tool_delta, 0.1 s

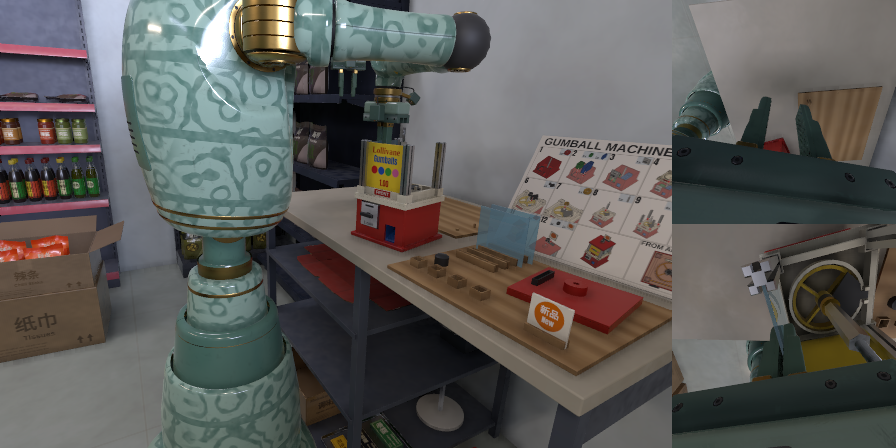R 124 108 1002, -1 100 0, 68 1 -73, 2. L 37 -44 1394, 0 100 0, 98 0 18, 30. Base. Camera 1143, 1 29 96, 100 -3 0

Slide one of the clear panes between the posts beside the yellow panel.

R501500500500500500515 L500500500500500500500
